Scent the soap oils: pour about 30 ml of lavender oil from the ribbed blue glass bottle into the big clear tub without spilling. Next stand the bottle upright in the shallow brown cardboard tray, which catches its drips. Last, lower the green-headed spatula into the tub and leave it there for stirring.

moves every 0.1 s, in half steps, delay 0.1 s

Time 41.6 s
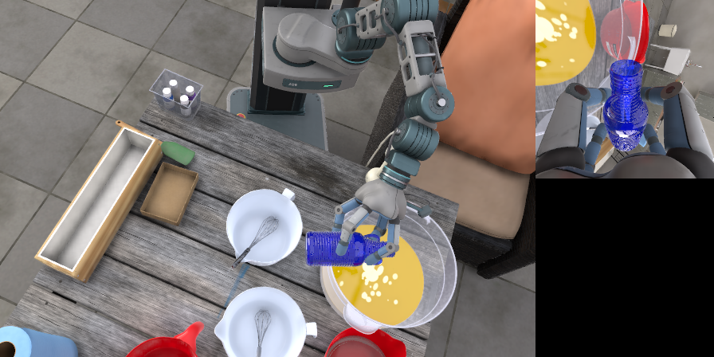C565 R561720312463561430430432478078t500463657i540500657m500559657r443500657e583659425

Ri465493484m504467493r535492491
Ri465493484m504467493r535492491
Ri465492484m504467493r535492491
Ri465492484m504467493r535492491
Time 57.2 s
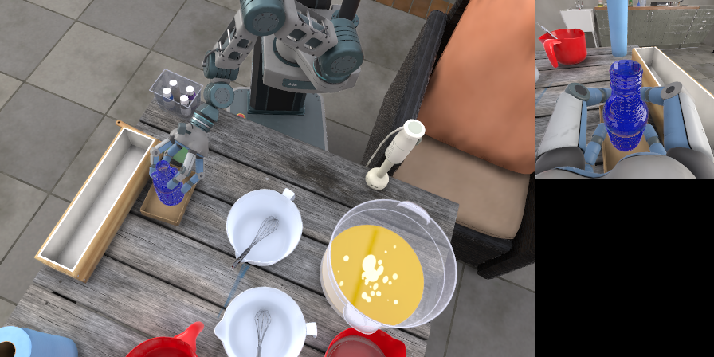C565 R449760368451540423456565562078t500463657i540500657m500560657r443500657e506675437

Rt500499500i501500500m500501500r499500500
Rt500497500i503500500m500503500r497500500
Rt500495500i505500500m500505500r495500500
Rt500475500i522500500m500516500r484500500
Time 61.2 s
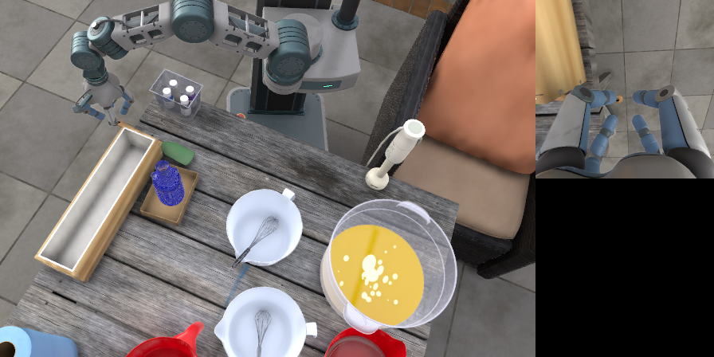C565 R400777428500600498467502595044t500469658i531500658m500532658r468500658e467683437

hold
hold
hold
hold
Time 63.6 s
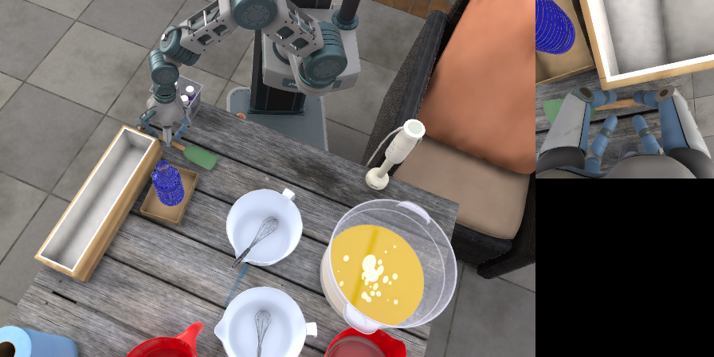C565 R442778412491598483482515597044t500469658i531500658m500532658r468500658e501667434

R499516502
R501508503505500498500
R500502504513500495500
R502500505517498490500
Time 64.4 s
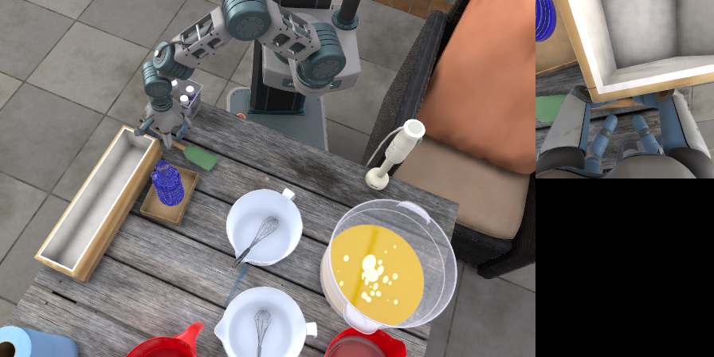C565 R442783414499600497482503598044t500469658i531500658m500532658r468500658e497671429

hold
hold
hold
Rt500505500i494500500m500494500r505500500
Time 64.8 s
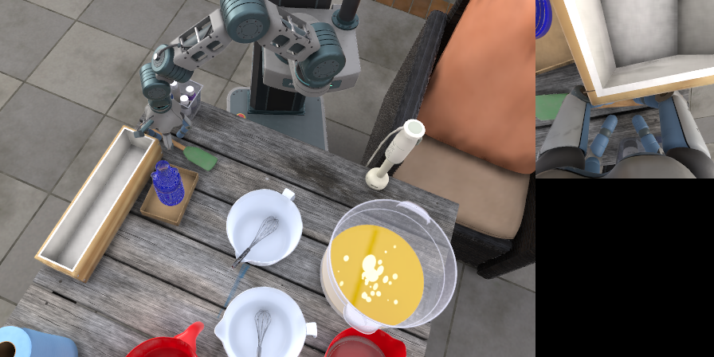C565 R443783414500600500482500598044t500469658i531500658m500532658r468500658e497671428

hold
Rt500506500i494500500m500494500r506500500
Rt500506500i494500500m500494500r506500500
Rt500506500i494500500m500494500r505500500
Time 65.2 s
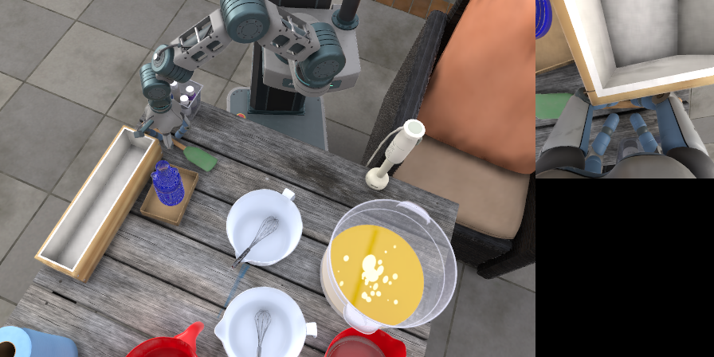C565 R443783414500600500482500598032t500475658i526500658m500526658r474500658e497671428

Rt500506500i494500500m500494500r506500500
Rt500506500i494500500m500494500r506500500
Rt500506500i494500500m500494500r506500500
Rt500506500i494500500m500494500r506500500
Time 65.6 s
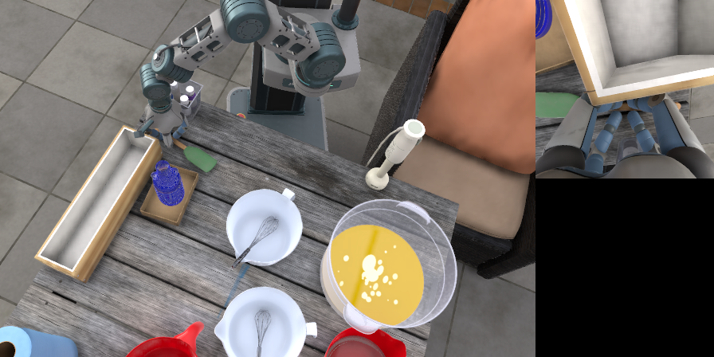C565 R443783414500600500482500598018t500482658i518500658m500519658r480500658e497671428

Rt500506500i494500500m500496500r506500500
Rt500502499i497500499m500497499r502500499
Rt500505497i493500496m500492496r507500496
Rt500508495i488500493m500487493r511500494
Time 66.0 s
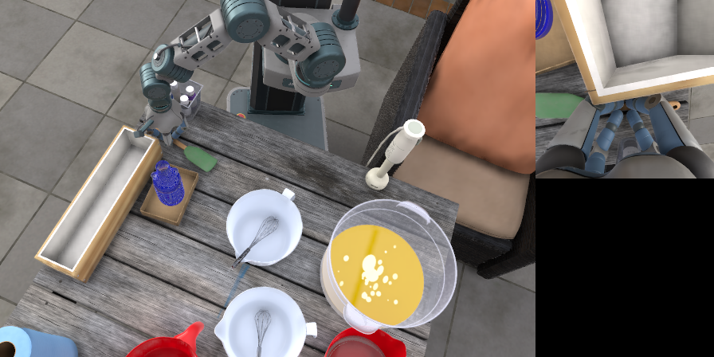C565 R443782414500600500482500598015t500484659i516500659m500518659r483500659e497671428

Rt500510495i486500492m500485492r514500493
Rt500510495
hold
hold
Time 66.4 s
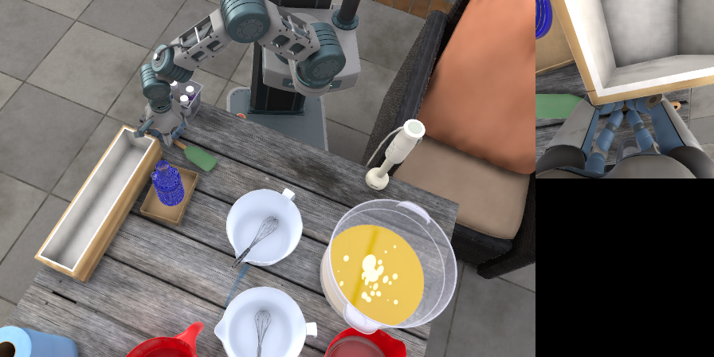C565 R443783414500600500482500598014t500484658i516500658m500518659r483500658e497671428

hold
hold
hold
hold
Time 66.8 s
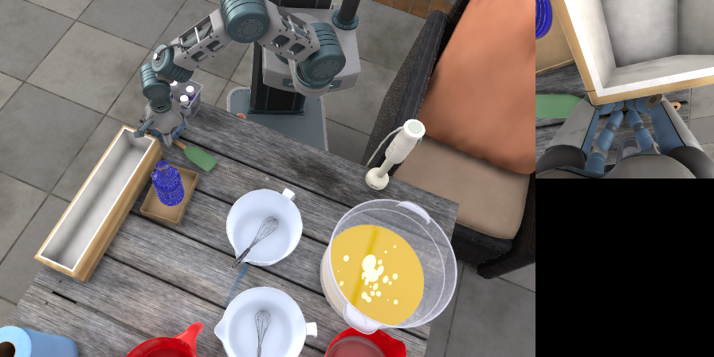C565 R443783414500600500482500598014t500485658i516500658m500517659r483500658e497671428

hold
hold
hold
hold
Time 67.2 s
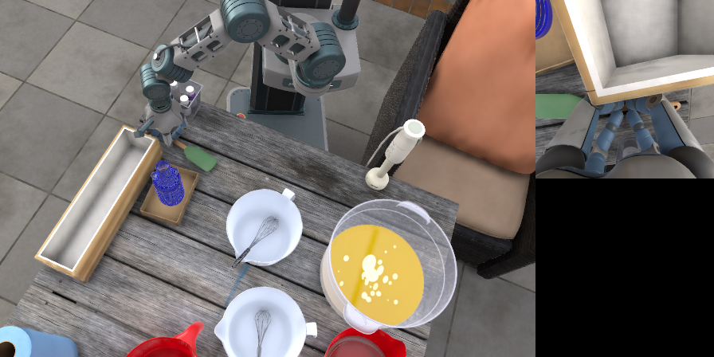C565 R443783414500600500482500598014t500485658i516500658m500517659r483500658e497671428

hold
hold
hold
R500484500
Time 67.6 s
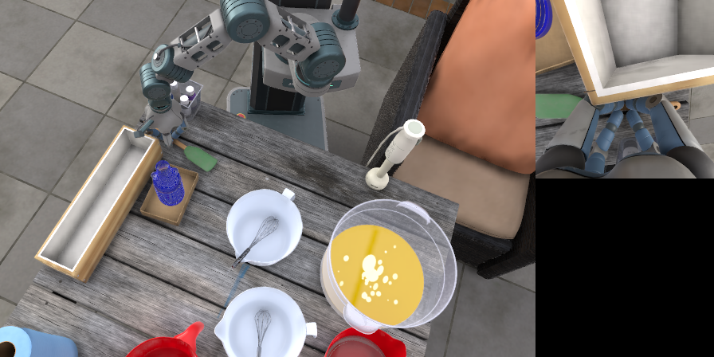C565 R443783414500600500482500598014t500485658i516500658m500517658r483500658e497671428

R501462498
R504438495500498500500
R513422490500496500500
R528414480500492500500
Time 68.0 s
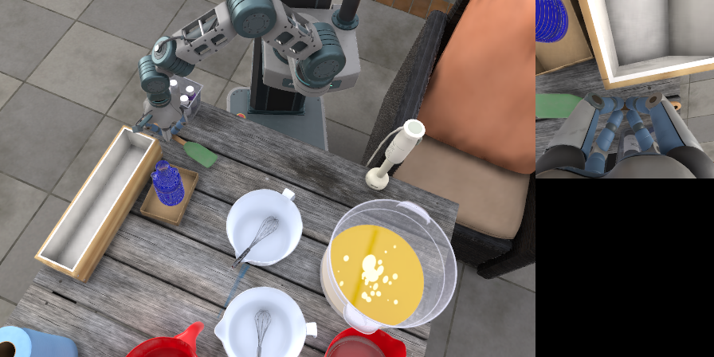C565 R443775414500600500481500598013t500485658i516500658m500517658r483500658e500668428

R545414467500488500500
R557422453502484501500
R570436445502482501500
R576446439500480500500
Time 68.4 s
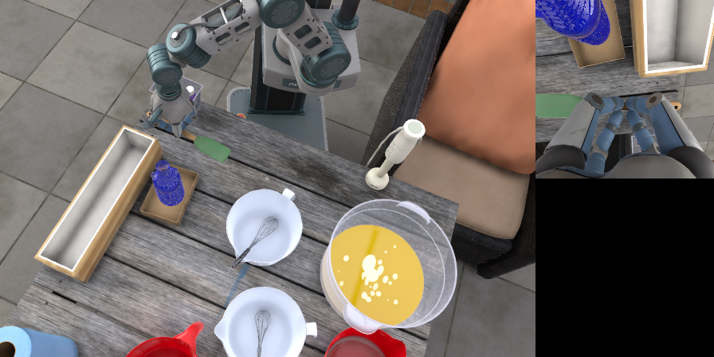C565 R453756405498600501471499596013t500485658i516500658m500517658r483500658e513659428

R579452438499478502500
R577454438498476504500
R577452438496474505500
R577450438493472506500
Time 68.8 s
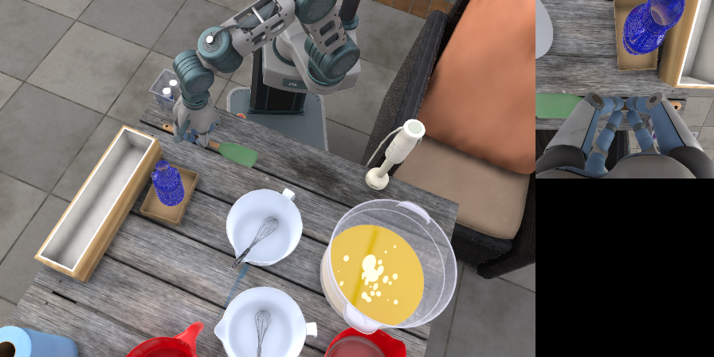C565 R470745392496600499456499590013t500485658i516500658m500517658r483500658e528654427

R575450437491472507500
R575450437488472508500
R575450437488472508500
R573448438487470510500
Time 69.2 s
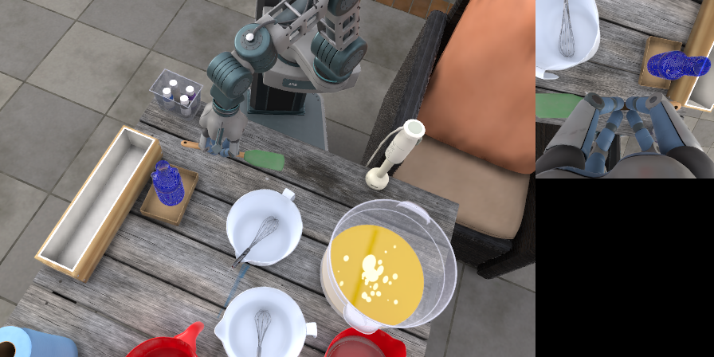C565 R484736380491599492440501580013t500485658i516500658m500517658r483500658e542651430

R571448437485470509500
R573448438483470510500
R574448436483468510500
R574446436483468510500
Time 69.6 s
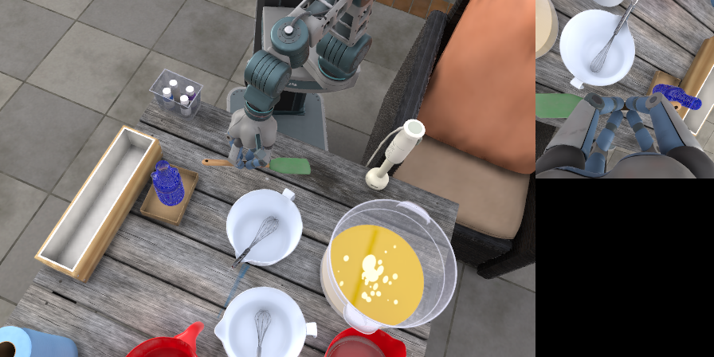C565 R500724366487597479424503565013t500485658i516500658m500517658r483500658e553649435

R569448436482468512500
R568448438482468512500
R570450439482468512500
R570452439482468512500e524504506
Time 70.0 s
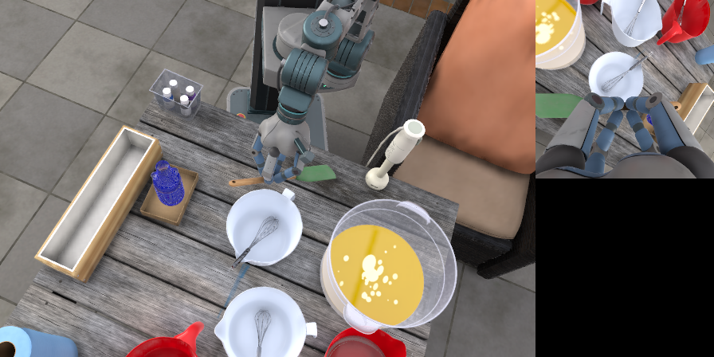C565 R515713352485592464410503544013t500485658i516500658m500517658r483500658e559648438

R568456438482468512500
R569460441482468512500
R567464440482470512500
R567470442482470512500
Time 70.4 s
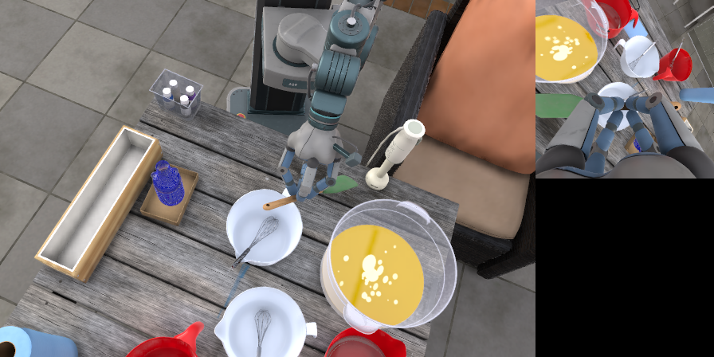C565 R531702336488584447402497519013t500485658i516500658m500517658r483500658e563649439

R569474443481468514500
R567482446481468514500
R567488446481468514500
R569494447481470514500
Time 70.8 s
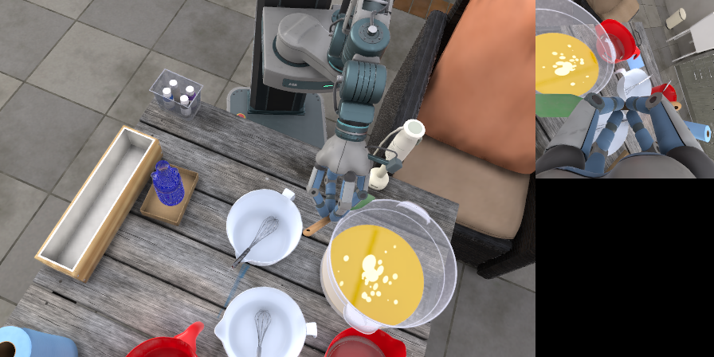C565 R546697323493575434401488496013t500485658i516500658m500517658r483500658e566649437

R566504448482470516500
R565514450482470516500
R565526452482470516500
R566538454482470516500
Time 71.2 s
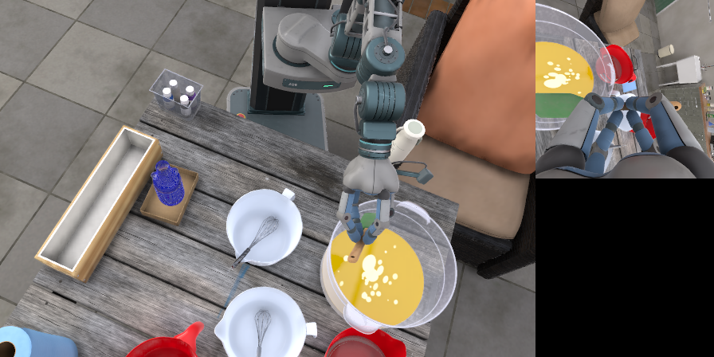C565 R561698312501566425406475477013t500485658i516500658m500517658r483500658e568651433

R564550458481470518500
R565566461482470521500
R564576462482472521500
R563582464483472519500e517538455
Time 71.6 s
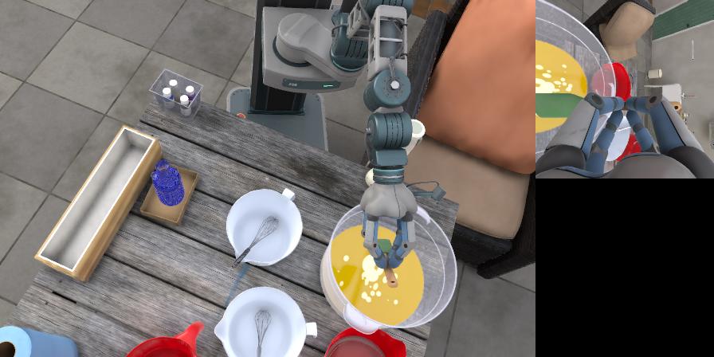C565 R575710302509556418418458462013t500485658i516500658m500517658r483500658e570654426

R563584464483472519500e515542450
R557586464483476519500
R549590462487478516500
R536588468491484511500
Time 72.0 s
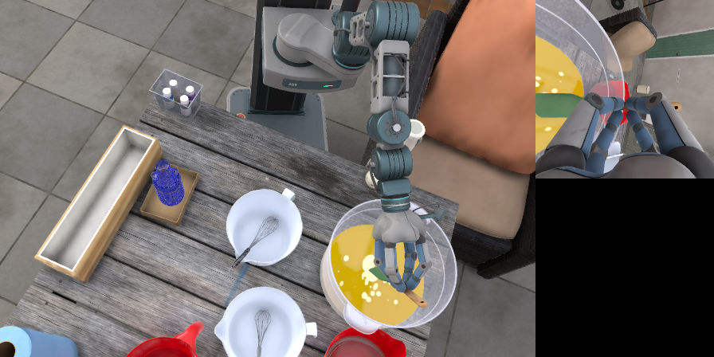C565 R589728294518548414433442453013t500485658i516500658m500517658r483500658e573662415

R525582474493490506500
R513564480497496503500
R502546486
R500530491500500500500
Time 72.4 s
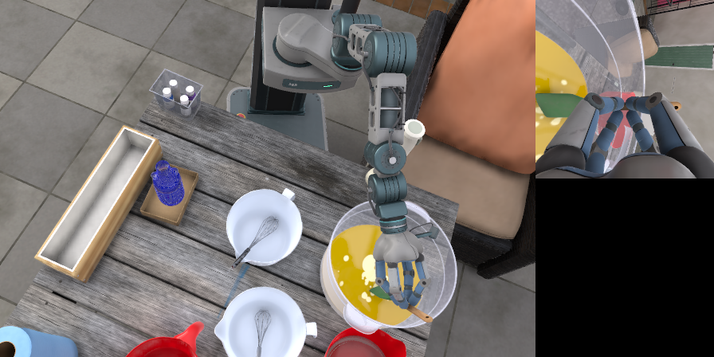C565 R594743288521546414439437452013t500485658i516500658m500517658r483500658e574672405

R499522493
R500512496
hold
R499500502
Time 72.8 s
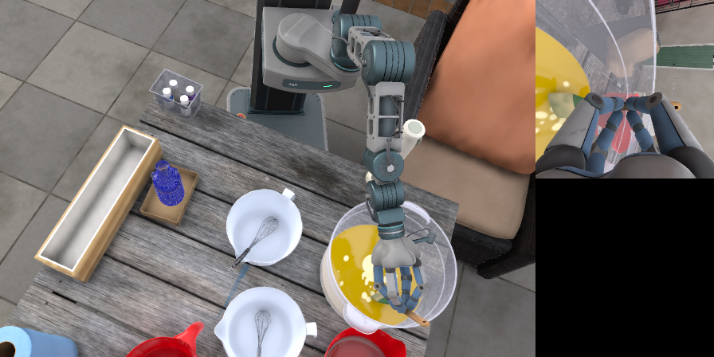C565 R594747287521546414439437452013t500485658i516500658m500517658r483500658e574675402

hold
hold
Rt500504497i492500496m500491495r508500495
Rt500496498i502500498m500501497r499500497
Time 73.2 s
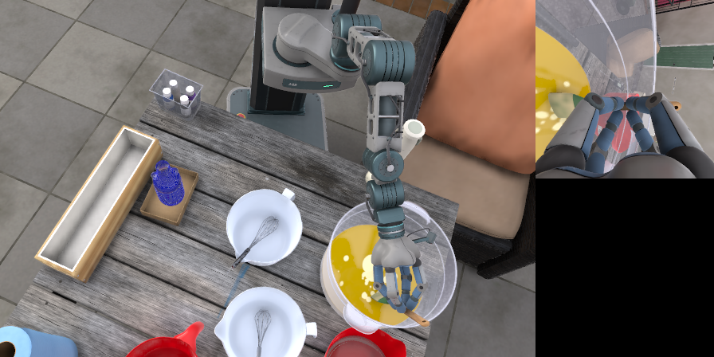C565 R594747287521546414439437452014t500485658i516500658m500517658r483500658e574675402

Rt500490500i509500500m500508499r492500499
Rt500489500i511500500m500509500r491500500
hold
Rt500498500i504500500m500503500
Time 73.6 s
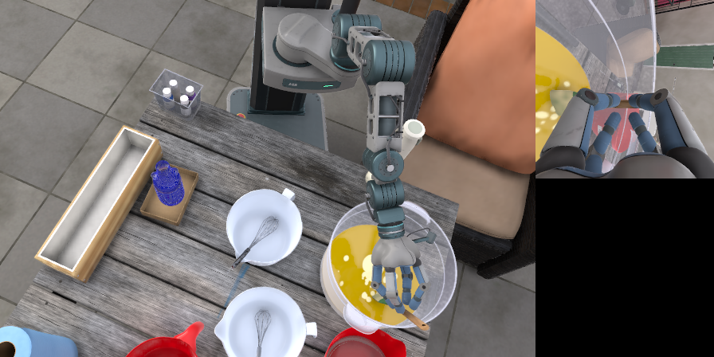C565 R594747287521546414439437452028t500476657i522500657m500523657r477500657e574675402

hold
hold
hold
R496492514t500487500i512500500m500513500r488500500
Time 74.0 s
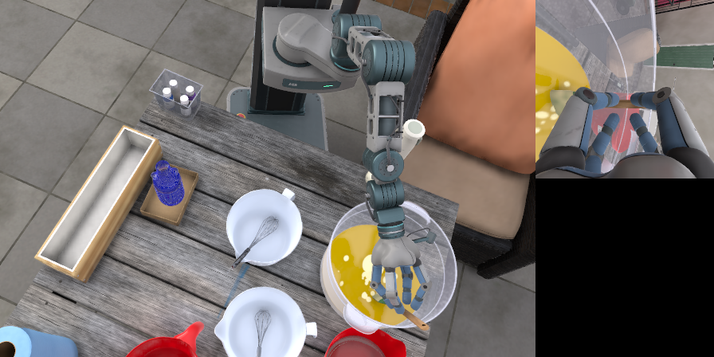C565 R594747287521546414439437452033t500474657i526500657m500526657r474500657e574675402

R492482529t500475500i524500500m500525500r476500500
R488464543t500475500i525500500m500526500r475500500
R488450547
R488432543
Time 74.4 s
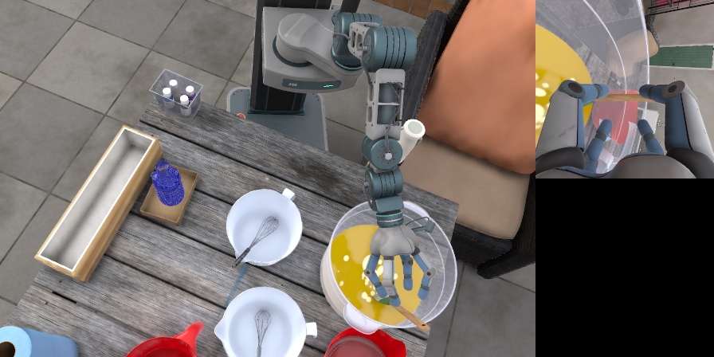C565 R592741294521546414439437452080t500450657i548500658m500549658r452500658e574670406

R490418537
R491410531r498500500
R492410529i501500500r499500500
R495418526
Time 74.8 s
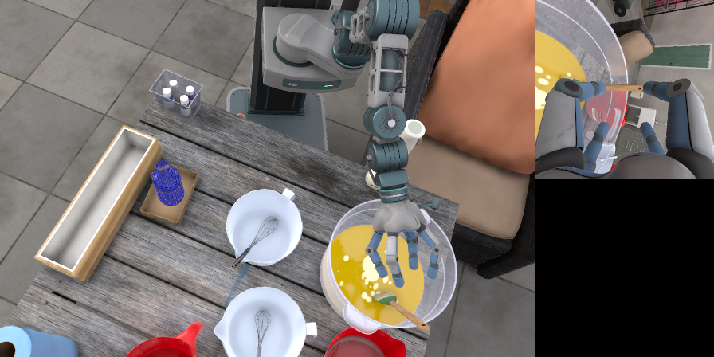C565 R590724302521545413439437452088t500447657i553500657m500554657r447500657e573660419

R495430522
R495448515
R495464511
R498480506
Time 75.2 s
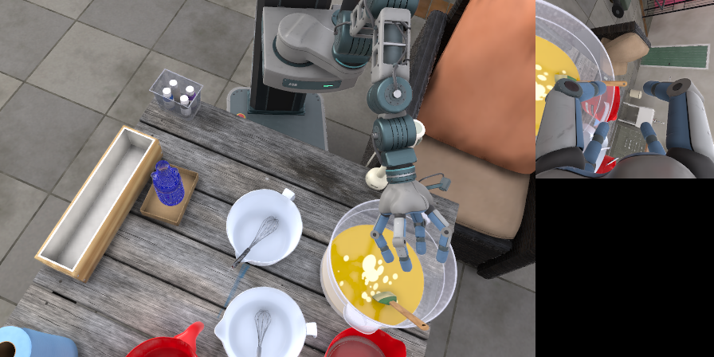C565 R589712306521546414439437452088t500447657i554500657m500554657r446500657e573654428

hold
hold
hold
hold
